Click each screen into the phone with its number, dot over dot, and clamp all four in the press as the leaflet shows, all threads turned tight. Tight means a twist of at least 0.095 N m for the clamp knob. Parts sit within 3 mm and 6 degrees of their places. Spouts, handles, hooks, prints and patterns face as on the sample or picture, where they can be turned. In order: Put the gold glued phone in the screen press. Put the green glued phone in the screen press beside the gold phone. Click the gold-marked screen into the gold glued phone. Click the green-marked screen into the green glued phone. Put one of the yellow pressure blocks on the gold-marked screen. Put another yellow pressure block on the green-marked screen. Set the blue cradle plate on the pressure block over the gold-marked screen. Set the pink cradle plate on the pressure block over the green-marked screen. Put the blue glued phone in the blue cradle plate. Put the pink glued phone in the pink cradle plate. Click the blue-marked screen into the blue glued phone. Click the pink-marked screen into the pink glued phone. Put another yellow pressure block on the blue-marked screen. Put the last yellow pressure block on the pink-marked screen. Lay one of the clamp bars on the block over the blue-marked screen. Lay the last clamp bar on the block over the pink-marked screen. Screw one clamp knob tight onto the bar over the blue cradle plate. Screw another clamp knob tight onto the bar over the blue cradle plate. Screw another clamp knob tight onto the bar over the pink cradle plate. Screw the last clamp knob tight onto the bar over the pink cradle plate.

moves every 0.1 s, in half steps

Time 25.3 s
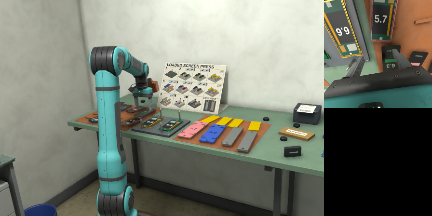C518 R462656720500600500412500548081

R412498601500496500500
R415496600
R415496600502496501500
R416496598
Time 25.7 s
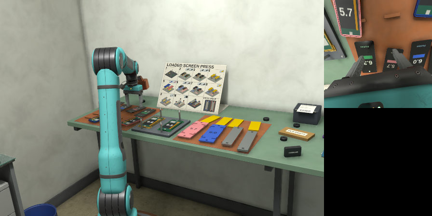C518 R447655738501600500411501546081

R413498599502496501500
R415496600502496501500
R415496600
R416496598501496503500
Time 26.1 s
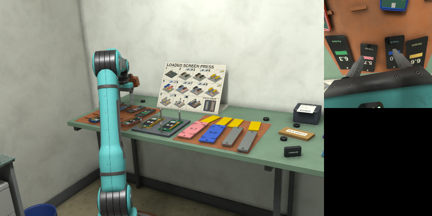C518 R432655755501600500410501544081

R416496598499496502500
R416496598499496502500
R419498595502496501500
R426500587502496501500
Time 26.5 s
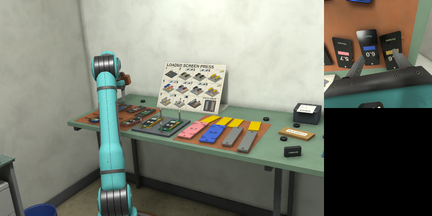C518 R417655773500600500409500541081

R441500567
R458502547
R479500524
hold
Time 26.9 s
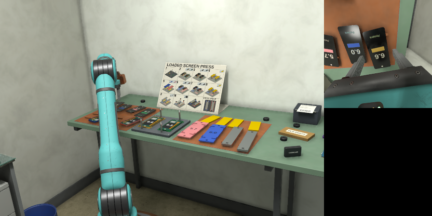C518 R410656781500600500409500540081

hold
hold
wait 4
R503496497
hold
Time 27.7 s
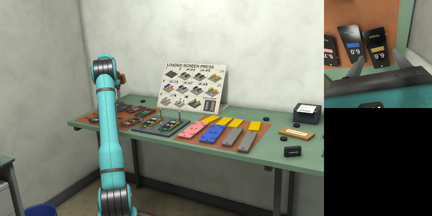C518 R410656781500600500409500540081

hold
hold
R503514503500500500497
R506530508
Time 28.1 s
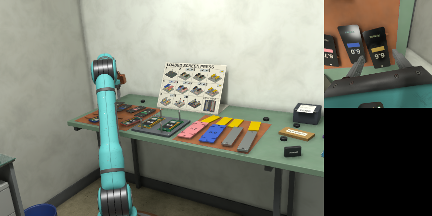C518 R410656781500600500409500540078

R507544511
R505542510
R503538503
R502532501
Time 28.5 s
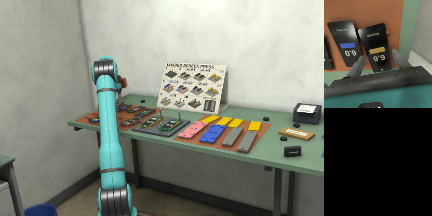C518 R411664783500600500409500540078

R501520498
hold
R501498498
hold
hold
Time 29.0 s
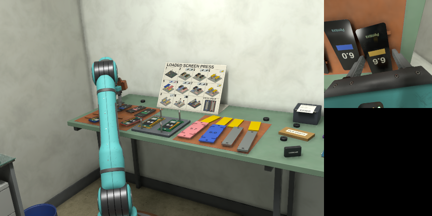C518 R411667783500600500409500540078

R503496499500498500488
hold
hold
hold
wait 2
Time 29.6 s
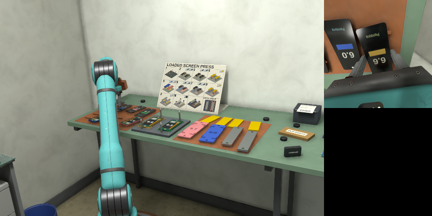C518 R411667783500600500408500540069

R505482491
R513468479500502500500
R530454455
R547452431500504500500
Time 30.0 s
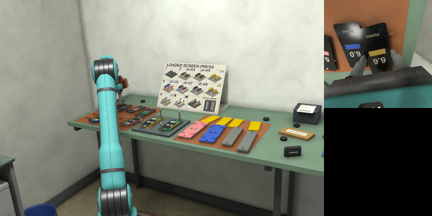C518 R414662779500600500409500540069

R560454411500504500500
R569458399500506500500
R572462396
R572466394500504500500
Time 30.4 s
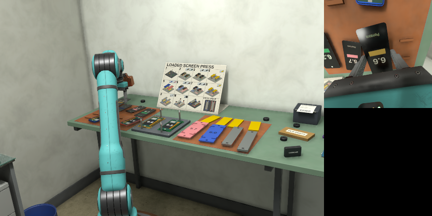C518 R425655762500600500410500543069

R572468394500504500500
R573468392500506500500
R573468392500506500500
R572468394
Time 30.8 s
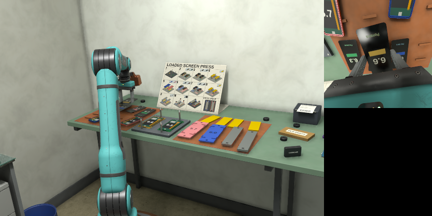C518 R438650743500600501411499546069

R572470394498504499500
R572470394498506499500
R572470394
R572470394500506500500
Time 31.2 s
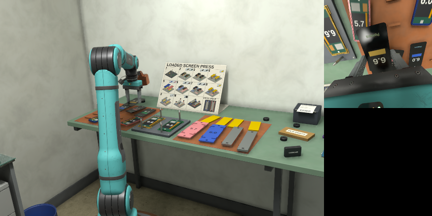C518 R451646725499600500413499549069

R572470394
R573474392499506497500
R573482392499506497500
R571496391
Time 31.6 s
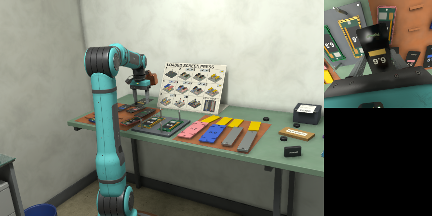C518 R464642706500600500414500552069

R569520397500504500500
R562544407500504500500
R547572430
R531586453
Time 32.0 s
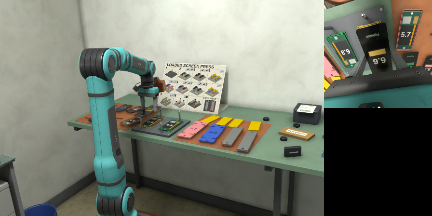C518 R474651691499600501415499553069

R515580475
R505560491
R501532496
hold
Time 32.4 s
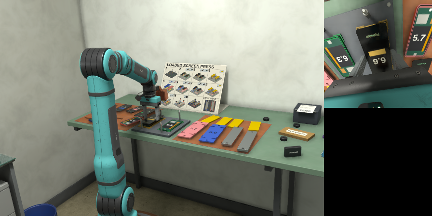C518 R475661689500600500415500553069

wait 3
R498498499
hold
hold
R496498501
hold
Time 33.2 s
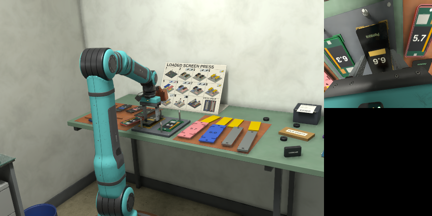C518 R475661689500600500415500553069

hold
hold
hold
R501506498500502500500
R501514498
